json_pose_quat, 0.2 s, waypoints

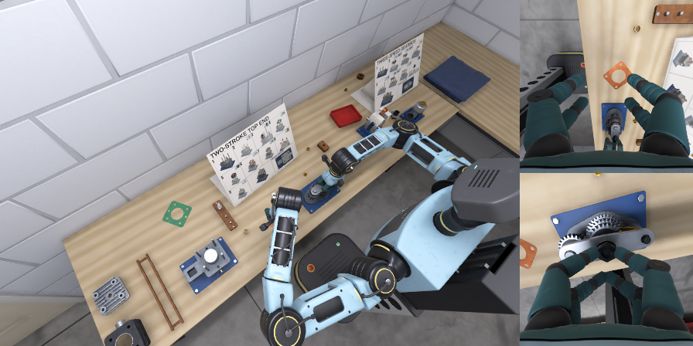R 379 3 116, -1 -2 -100, -22 -98 2, 16, tips 19 -15 130, 19 17 130, -19 5 127, -19 -5 126. L 359 303 220, 0 0 -100, 100 -1 0, 53, tips 19 35 131, 19 -35 131, -19 -35 131, -19 35 131. Base. Camera 227 537 1068, 35 -31 -88, -60 -80 4
{"right": {"position": [0.379, 0.003, 0.116], "rotation": [0.010, 0.994, -0.109, -0.004], "gripper": 0.016, "thumb": [0.019, -0.015, 0.130], "index": [0.019, 0.017, 0.130], "middle": [-0.019, 0.005, 0.127], "ring": [-0.019, -0.005, 0.126]}, "left": {"position": [0.359, 0.303, 0.220], "rotation": [0.000, 0.710, 0.704, 0.000], "gripper": 0.053, "thumb": [0.019, 0.035, 0.131], "index": [0.019, -0.035, 0.131], "middle": [-0.019, -0.035, 0.131], "ring": [-0.019, 0.035, 0.131]}, "base": [0.000, 0.000, 0.000]}

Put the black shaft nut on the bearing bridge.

{"right": {"position": [0.385, 0.014, 0.116], "rotation": [0.005, 0.900, -0.435, -0.005], "gripper": 0.001, "thumb": [0.019, 0.003, 0.122], "index": [0.019, -0.015, 0.113], "middle": [-0.019, -0.012, 0.117], "ring": [-0.019, 0.012, 0.116]}, "left": {"thumb": [0.019, 0.034, 0.131], "middle": [-0.019, -0.034, 0.131], "ring": [-0.019, 0.036, 0.131]}}
